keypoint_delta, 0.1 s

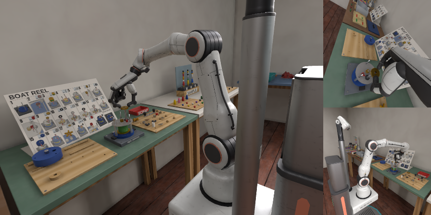R -225 271 904, -5 100 1, -95 -4 -30, 17, tips 24 40 155, 24 91 157, 9 64 89, -15 60 79, -31 59 72. Base. Camera 426, -2 30 95, 100 8 0

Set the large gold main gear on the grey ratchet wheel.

R500505499485499496514500505t500507498i501493497m500500500r500501500l501500500 B500500500
